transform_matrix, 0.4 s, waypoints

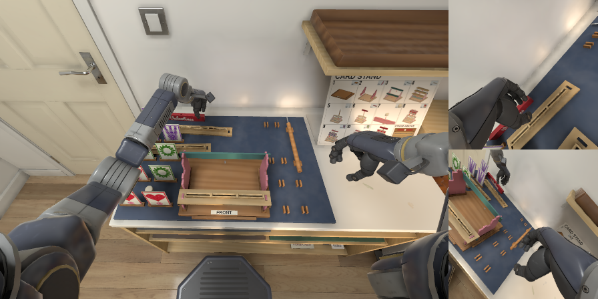R 339 -291 280, -1 0 -100, 96 29 -1, 36, tips 15 22 124, 24 72 125, 6 72 125, -10 40 66, -21 39 60. L 691 99 126, 2 0 -100, -95 30 -1, 24, tips 15 -27 125, 21 -67 125, 4 -67 125, -13 -67 122, -28 -69 109. Base. Head 0 54. Camera 106 -1 683, 58 0 -82, 0 -100 0
right matrix: -0.291 0.957 -0.009 0.339 0.957 0.291 -0.002 -0.291 0.000 -0.009 -1.000 0.280; gripper: 0.036; thumb: 0.015 0.022 0.124; index: 0.024 0.072 0.125; middle: 0.006 0.072 0.125; ring: -0.010 0.040 0.066; little: -0.021 0.039 0.060
left matrix: -0.299 -0.954 0.015 0.691 -0.954 0.299 0.000 0.099 -0.004 -0.015 -1.000 0.126; gripper: 0.024; thumb: 0.015 -0.027 0.125; index: 0.021 -0.067 0.125; middle: 0.004 -0.067 0.125; ring: -0.013 -0.067 0.122; little: -0.028 -0.069 0.109
base: 0.000 0.000 0.000
head: 0.000 0.950

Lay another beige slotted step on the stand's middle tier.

right matrix: -0.291 0.957 -0.009 0.339 0.957 0.291 -0.002 -0.291 0.001 -0.009 -1.000 0.280; middle: 0.006 0.073 0.125; ring: -0.010 0.040 0.067
left matrix: -0.296 -0.955 0.015 0.691 -0.955 0.296 0.001 0.111 -0.005 -0.014 -1.000 0.115; thumb: 0.015 -0.026 0.124; index: 0.021 -0.066 0.125; ring: -0.012 -0.068 0.122
